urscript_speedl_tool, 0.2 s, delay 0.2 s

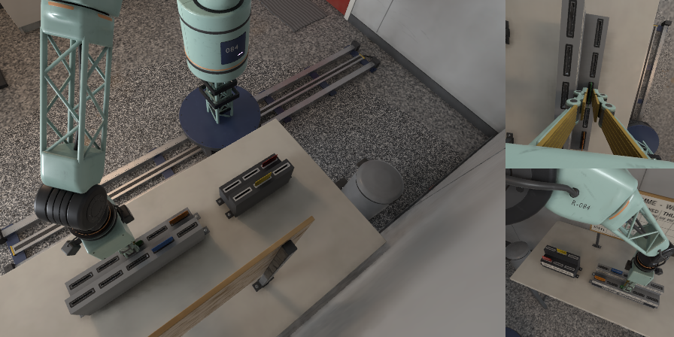R -288 867 191, 0 100 0, -59 0 81, 13. Base. Camera 971, 6 89 45, 100 -6 0

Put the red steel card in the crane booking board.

speedl(in_tool([-0.109, -0.001, -0.103, 0.00, 0.00, 0.00]), a=5)
rq_move(236)
set_base([0.000, 0.000, 0.00])
